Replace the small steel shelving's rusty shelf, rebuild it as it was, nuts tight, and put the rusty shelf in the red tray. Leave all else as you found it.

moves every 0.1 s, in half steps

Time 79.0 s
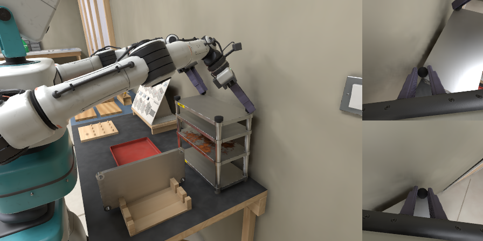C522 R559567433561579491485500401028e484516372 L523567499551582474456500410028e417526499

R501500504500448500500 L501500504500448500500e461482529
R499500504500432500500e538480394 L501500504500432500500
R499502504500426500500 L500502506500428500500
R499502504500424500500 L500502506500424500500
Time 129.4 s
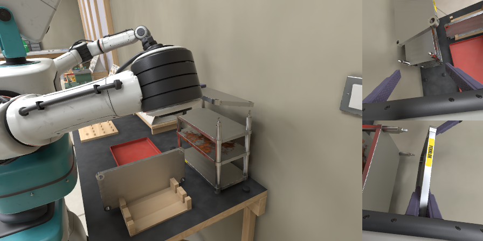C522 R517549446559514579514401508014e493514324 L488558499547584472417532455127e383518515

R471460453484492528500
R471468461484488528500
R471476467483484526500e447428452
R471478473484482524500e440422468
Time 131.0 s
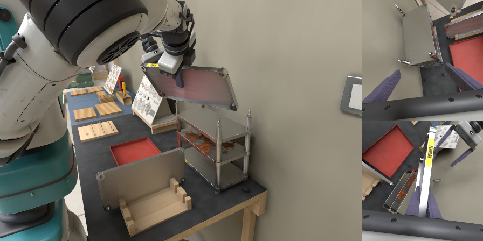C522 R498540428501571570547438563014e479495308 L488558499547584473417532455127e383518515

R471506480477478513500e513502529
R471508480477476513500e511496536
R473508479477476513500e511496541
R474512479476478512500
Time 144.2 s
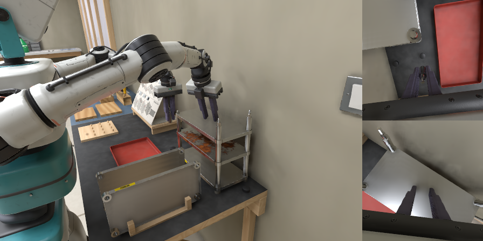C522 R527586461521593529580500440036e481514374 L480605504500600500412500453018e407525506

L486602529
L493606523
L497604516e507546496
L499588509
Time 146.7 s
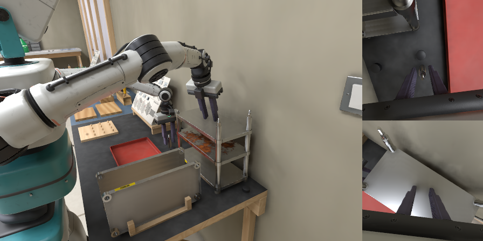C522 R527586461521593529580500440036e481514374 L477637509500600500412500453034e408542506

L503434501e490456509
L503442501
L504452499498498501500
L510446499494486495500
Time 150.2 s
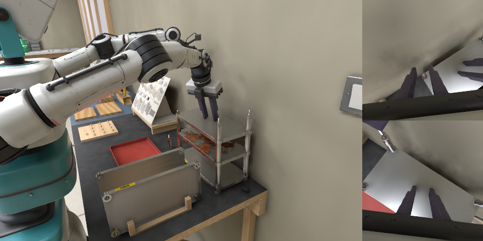C522 R527586461521593529580500440036e482514374 L525563500550587503506500400034e417512495

L505544503
L503562503
L503568503
L503564503
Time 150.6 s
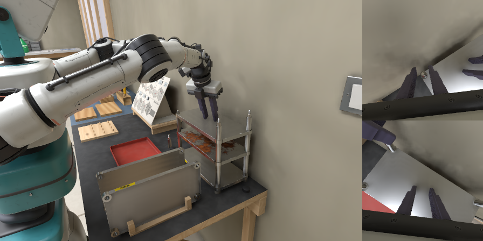C522 R527586461522593529580500440036e482514374 L525574500550587503506500400034e417517497

L503556501
L503544503
L505526503
hold
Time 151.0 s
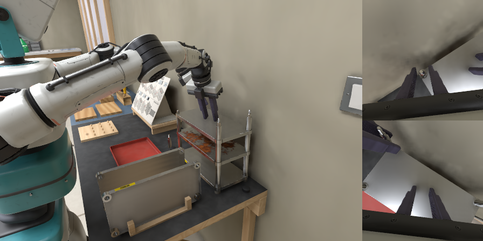C522 R527586461521593529580500440036e482514374 L525582500550587503506500400034e417521498

hold
L503504501500500500466
hold
hold
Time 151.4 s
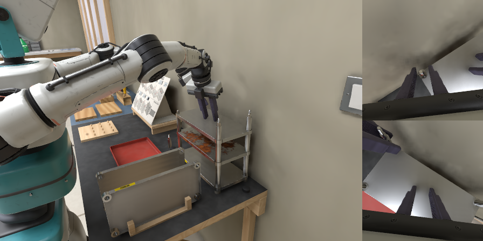C522 R527586461522593529580500440036e482514374 L525582500550587503506501400028e417521498

hold
hold
hold
L503502503e499492498
L503490503
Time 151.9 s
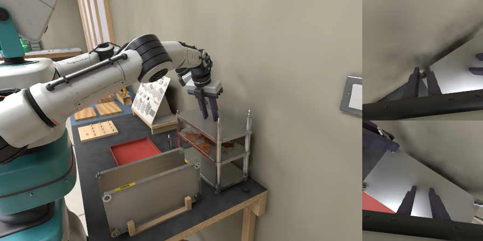C522 R527586461521593529580500440036e482514374 L525582500550587503506500400018e417521498

L503478503
L503464503
L503472501
L504488501
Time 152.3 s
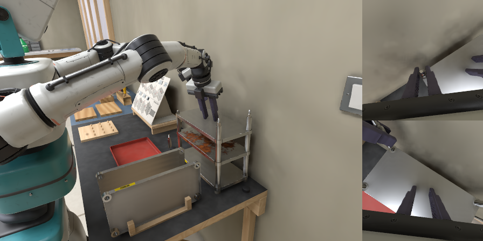C522 R527586461521593529580500440036e482514374 L525576500550586503506500400018e416518498

hold
hold
R500516500 L493500519
R500502500 L482502535499500498500
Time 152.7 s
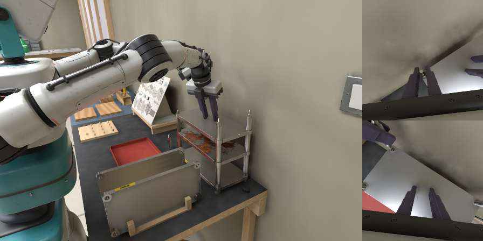C522 R527586461521594528580500440036e481514374 L524575501550587503506501400018e416518498

R499488498 L470532545
R497472497498498501500 L462566545e463524535
R498464492496486499500 L461588537e463528530
R498468486492474500500 L462594526
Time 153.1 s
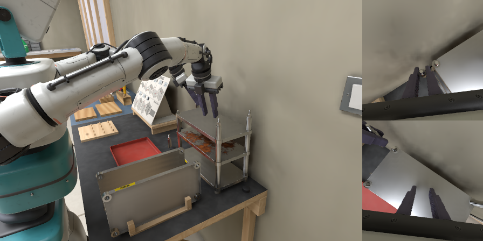C522 R526581460520594527583499444037e481512374 L517588511551586503506500400018e408522505

R499472475490468501500 L465600515
R499476465490468501500e507486487 L471600507499500498500
R501476456490468501500 L472602498
R500476452488468502500 L475602493e494538506
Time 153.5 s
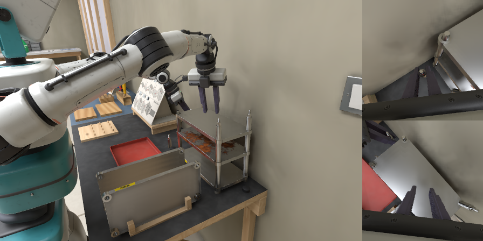C522 R526575453513596524594496466037e482509370 L510610512551586503506500400018e403532510

R502476447488468502500 L482602489e504536499
R503478442490468501500 L485600486
R502476439490468501500 L490586488
R502474439488468502500 L494570494
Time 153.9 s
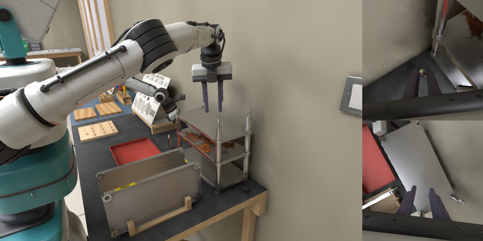C522 R527569440507598518599495491037e485506362 L507631510551586503506500400018e404541509

R502476439488468502500 L497552499
R502478441488468502500e502482472 L500538500
R503478442489468499500 L502522499
R502480447490468501500 L500512500499500498516
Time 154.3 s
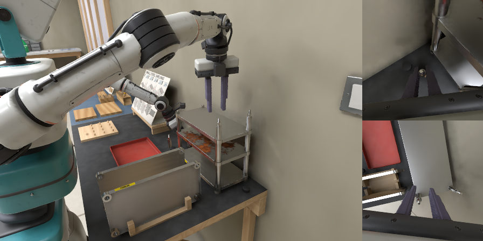C522 R527564427503599511599495516037e486503356 L506640509552586503506500400018e406546507

R502486453488468502500
R503494463488470502500 L499504503
R502502474487470500500
R500508481490470501500
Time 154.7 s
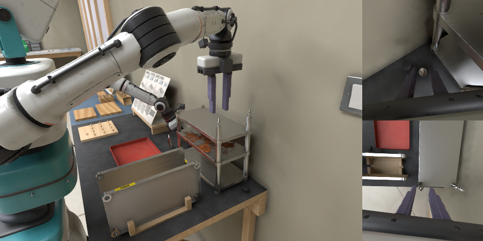C522 R528562419501600503592498540037e486503354 L506641510552585502506499400034e406547507

R499506490494482500500
hold
R500500500500500500500
hold
hold
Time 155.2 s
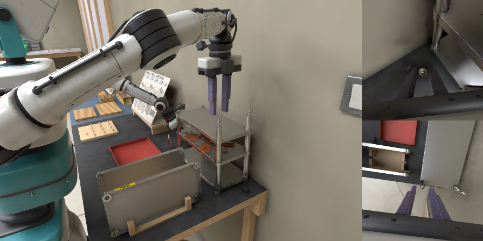C522 R527563417500600500588500547037e487503354 L506641510552585502506499400034e406547507

hold
L499498498
R503502501 L497496497
L497498497
hold
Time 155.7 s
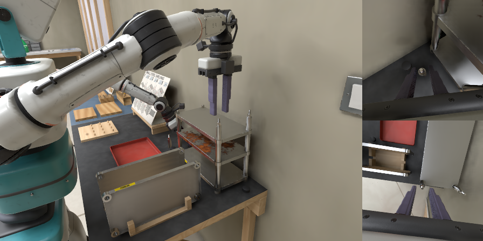C522 R528563417500600501588500547037e487504355 L506641509552585502506499400034e405546508

hold
L500482500
L500460500e492468507
L500440500
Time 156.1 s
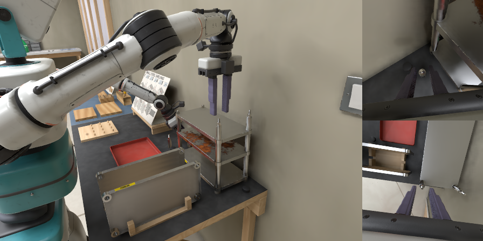C522 R528563418500600500588500547037e487503355 L506636509552585502506499400034e405543508

L499432498
L500438500
L500448500
L499438503501498502500
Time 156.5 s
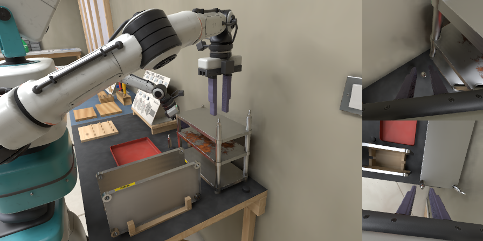C522 R528563417500600501588500547037e487503355 L506623509552585503506500400034e402536510

L497420505501496502500e485454505
L495408506501496504500e488448502
L493404504504496505500e487450500
L496402499504496507500e496452495
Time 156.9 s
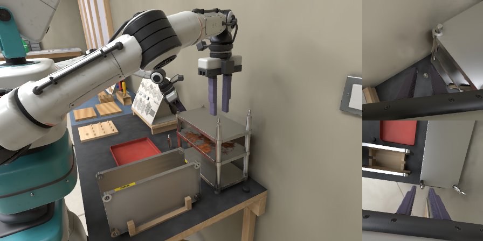C522 R528563417500600501588500547037e487504355 L505603510550586506509501400034e398525511

L500404492505496509500e507452487
L509410474505498509500e521452479
L516420457505500509500e533456471
L527440437503500510500e545464463
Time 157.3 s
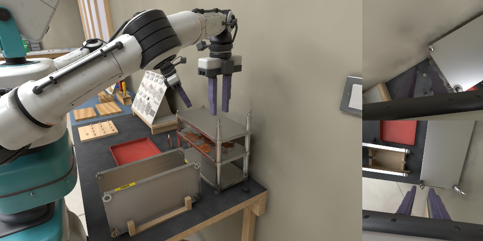C522 R528563417500600500588500547037e487504355 L506583505545589510510506401034e402515507

L536460422500500508500e554478458
L542478414495502506500e557486455
L544492411493504504500e555494454
L544498411495504504500e556500451
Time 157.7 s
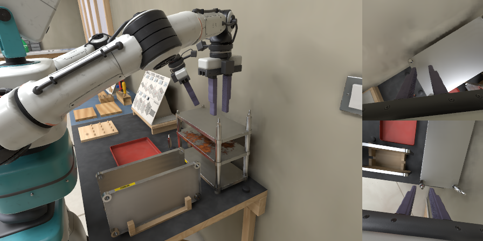C522 R528563417500600500588500547037e487504355 L515577486540591507508504400034e414511497

L543504409495504504500e557504447
L545504409495502504500e557508440
L544504411495502506500e555514435
L536502426497502505500e547510437
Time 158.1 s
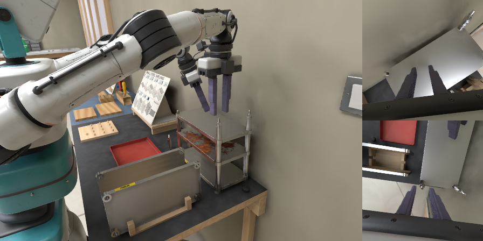C522 R528563417500600500588500547037e487504355 L524578466536593503506501400034e427513483

L526500444497502505500e535506445
L514498471e520504469
L503498491500500500500
L501500502
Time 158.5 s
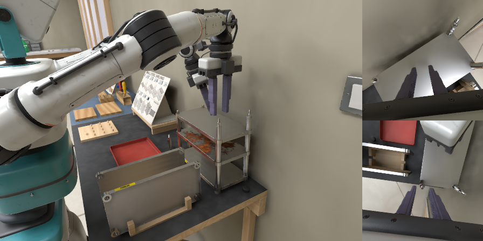C522 R528563417500600500588500547037e487504355 L528578458534594502506500400034e432514475

L501500502
hold
hold
R500510500 L501512502
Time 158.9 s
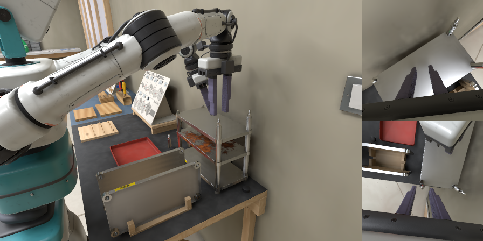C522 R528563417500600501588500547037e487504355 L528578458534594502506500400034e432514476

R502522499 L501524502
R502542499e505506496 L500532500
R499558498e508510493 L500534500
R499562498e514522491 L501530502
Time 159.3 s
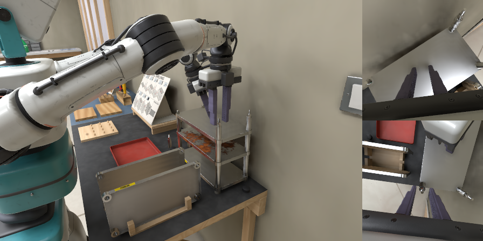C522 R528574417500600500588500547037e488506353 L528585459534594502506500400034e432517477

R500560500e513526494 L503524501
R500550500500500500500e510520497 L504522499
R500540500 L504528499
R503524501 L504530499
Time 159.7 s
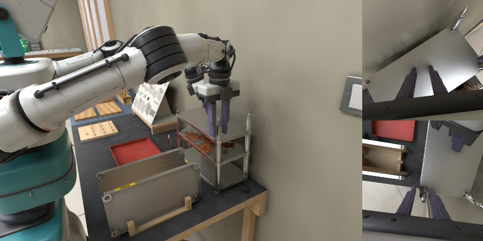C522 R527583417500600500588500547037e490510352 L528586459535594502506500400034e432518477

hold
hold
R505502503500500500463
hold
hold
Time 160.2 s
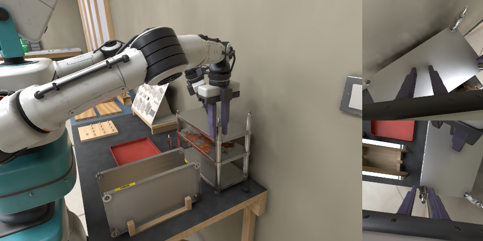C522 R527584417501600500588499547024e490511352 L528586459535594502506500400034e433518477

hold
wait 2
R502500499
R502490499
R503476501
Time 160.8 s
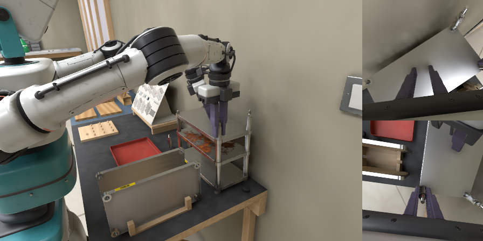C522 R527583417501600500588499547018e490511352 L528586459535594502506500400034e433518477

R503464501
R503474501
R504486501
hold
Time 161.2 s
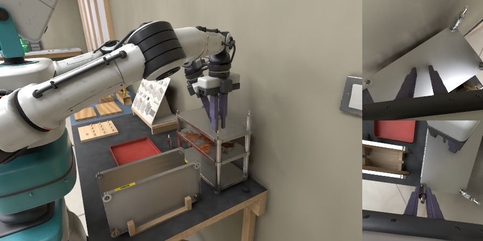C522 R527577417501600500588499547018e489508352 L528586459535594502506500400034e433518477

hold
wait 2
R507504502
R509506503
hold
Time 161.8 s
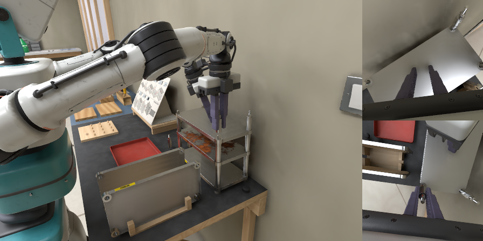C522 R528577417500600500588499547018e489509353 L528586459535594502506500400034e433518477

hold
hold
R500504481
R493510458e505484450
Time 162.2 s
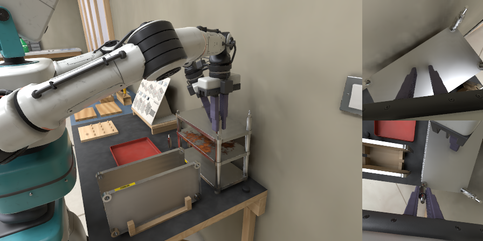C522 R527577414501600500588499547018e490508351 L528586459535594502506500400034e433518477

R490536442e508490432
R489566437
R490586442
R493596452
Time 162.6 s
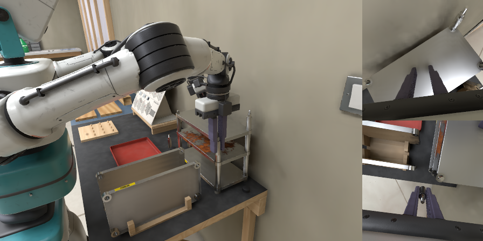C522 R524592401501600501588499547018e492509336 L528586459535594502506500400034e433518477

R498600465e513536475
R503604476e512538490
R506606486e511542503
R506606494
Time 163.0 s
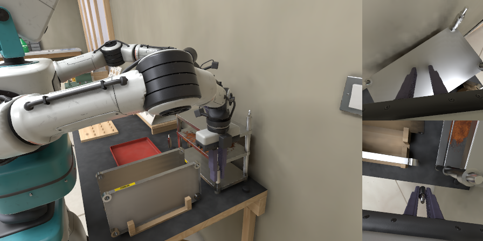C522 R524615396500600500588500547018e495518333 L528586459535594502506500400034e433518477

R510604505e512566519
R512602513e509572522
R514588517e504560526
R511570515e501542531
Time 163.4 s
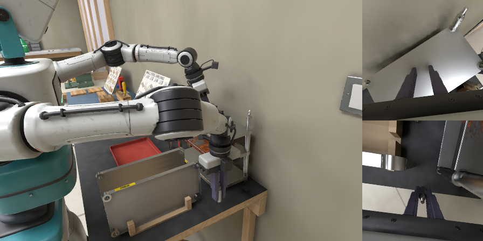C522 R526635399500600500588500547018e497533338 L528586459535594502506500400034e433518477

R507552510e500528521
R505538503
R503526501
R503516501500500500516
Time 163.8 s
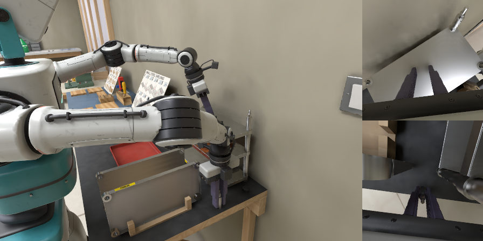C522 R526642399500600500588499547018e496538341 L528586459535594502506500400034e433518477

hold
R503508501
hold
hold
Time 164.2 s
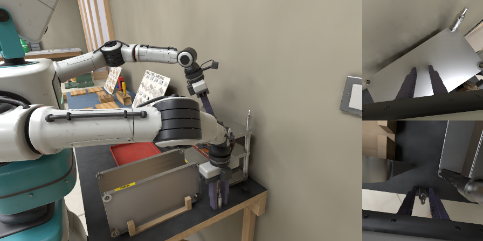C522 R526643399501600500588499547034e496538341 L528586459535594502506500400034e433518477

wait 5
R502502499
hold
hold
hold
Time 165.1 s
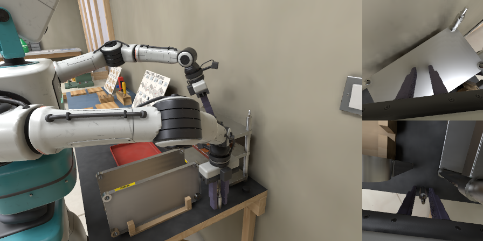C522 R526642399501600500588499547034e496538341 L528586459535594502506500400034e433518477

R503484501
R503464501
R504444501
R503436501
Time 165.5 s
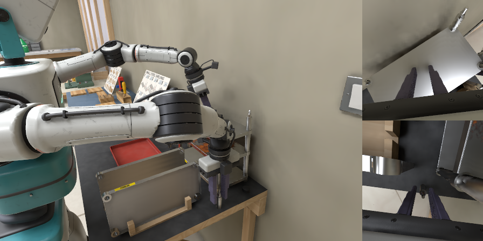C522 R526634399501600500588499547034e497534338 L528586459535594502506500400034e433518477

R503442501e500464492
R503452501501502502500e498466494
R506446505505514503500
R513432508511526501500
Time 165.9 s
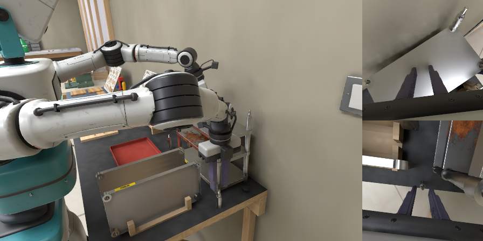C522 R526621399501600502590498543034e496526335 L528586459535594502506500400034e433518477

R520424511515530500500
R525426513517532501500
R531426518517534501500e493470479
R536426522515532500500e493470490
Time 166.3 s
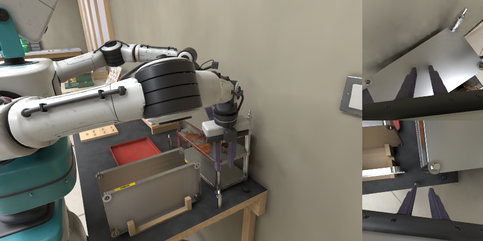C522 R531603402503599514598494519034e495519328 L528586459535594502506500400034e433518477

R540428527515532500500e493474498
R541430529517532501500e494476502
R540430536516532499500
R542432541516532499500
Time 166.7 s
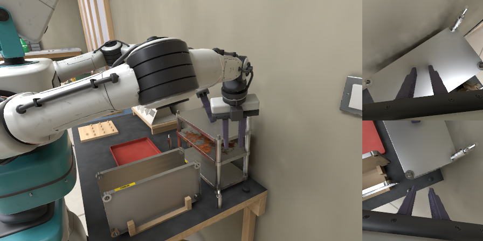C522 R539586408509596525599492493034e493513329 L528586459535594502506500400034e433518477

R544436547516532499500
R545440549515532500500
R543444556516532499500
R542448560516532499500
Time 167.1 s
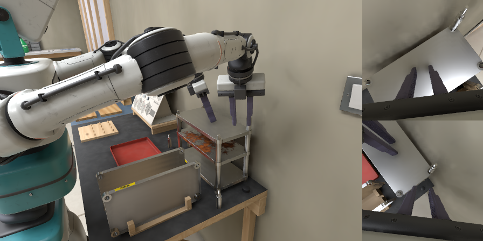C522 R548572419517593534595494468034e493511336 L528586459535594502506500400034e433518477

R544456562516532499500e491488553
R544466562516532497500e490490555
R545474557514530498500
R541484550512526498500
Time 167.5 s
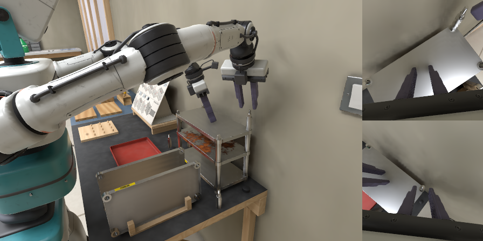C522 R556563432526588539584499446034e491510349 L528586459535594502506500400034e433518477

R526494530508516498500
R514500510
hold
hold
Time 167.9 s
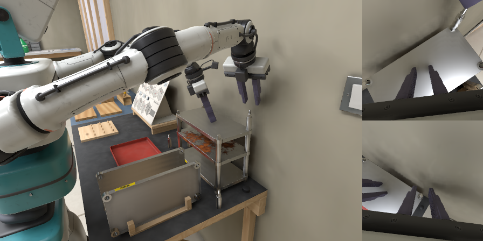C522 R559561436530587540580500440034e490511353 L528586459535594502506500400034e433518477

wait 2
R504506501
R507506502
R507506502
hold
